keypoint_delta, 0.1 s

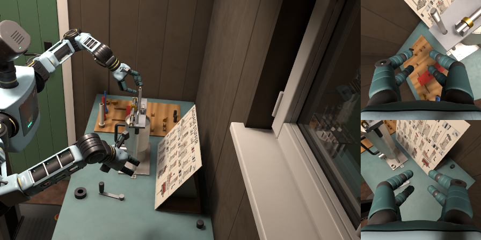R -73 790 851, 43 71 56, 79 0 -61, 28, tips 19 -22 131, 19 22 131, -19 22 131, -19 -23 131. L -109 791 1370, 67 73 9, -50 54 -68, 30, tips 19 23 131, 19 -23 131, -19 -23 131, -19 23 131. Base. Camera 1870, 7 57 82, 99 -13 0

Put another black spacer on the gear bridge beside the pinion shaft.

R500500500497500502504500497i500500500m500501500r500500500 L547546552511492498491502524t500499500i500499500m500500500r500501500 B500500500
